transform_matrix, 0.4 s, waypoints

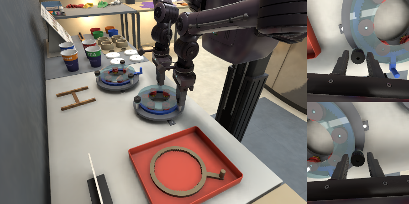R 352 -88 84, 0 0 -100, -15 -99 0, 37. L 350 84 84, 0 0 -100, -26 -96 0, 36. Base. Camera 714 591 519, -35 -73 -59, -90 43 1
right matrix: 0.989 -0.146 0.000 0.352 -0.146 -0.989 0.000 -0.088 0.000 0.000 -1.000 0.084; gripper: 0.037
left matrix: 0.965 -0.263 0.001 0.350 -0.263 -0.965 0.002 0.084 0.001 -0.003 -1.000 0.084; gripper: 0.036
base: 0.000 0.000 0.000

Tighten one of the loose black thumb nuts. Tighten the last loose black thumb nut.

right matrix: 0.989 -0.148 -0.001 0.352 -0.148 -0.989 0.000 -0.088 -0.001 0.001 -1.000 0.084; gripper: 0.009
left matrix: 0.964 -0.265 0.004 0.350 -0.265 -0.964 0.004 0.085 0.003 -0.005 -1.000 0.084; gripper: 0.009
